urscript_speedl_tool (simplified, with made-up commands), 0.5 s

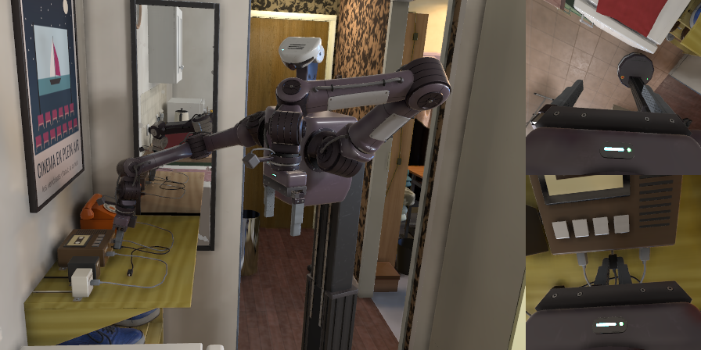R -486 685 1505, -21 98 -2, -10 0 100, 14. L 59 356 946, 0 100 0, -45 0 89, 110. Base. Camera 732, 1 26 97, 100 -5 0

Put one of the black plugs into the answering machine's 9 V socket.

right: speedl(in_tool([0.034, 0.000, 0.005, -0.01, 0.04, 0.01]), a=5)
right: rq_move(255)
left: speedl(in_tool([-0.002, -0.002, 0.000, 0.00, 0.00, 0.00]), a=5)
left: rq_move(0)
set_base([0.000, 0.000, 0.000])
